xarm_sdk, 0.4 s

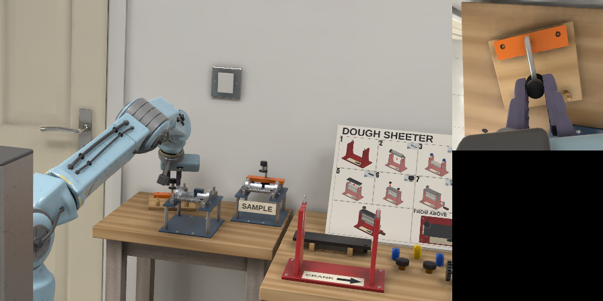R 829 -64 72, 45 13 -88, 28 -96 0, 16. Camera -1117 -629 604, 96 20 -21, 22 -97 6
arm.set_servo_cartesian([829.1, -64.4, 72.3, -179.9, -28.1, 16.2])
arm.set_gripper_position(192)

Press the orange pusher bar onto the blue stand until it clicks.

arm.set_servo_cartesian([808.2, -78.5, 113.3, -179.8, -28.1, 14.7])
arm.set_gripper_position(0)
